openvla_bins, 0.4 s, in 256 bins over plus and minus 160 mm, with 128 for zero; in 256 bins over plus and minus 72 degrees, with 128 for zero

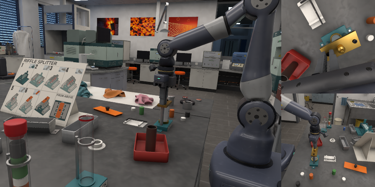R 97 35 843, -6 97 23, 56 -16 81, 9. Base. Camera 341, 5 -97 -22

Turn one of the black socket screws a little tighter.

128 127 128 123 216 148 0 128 128 128
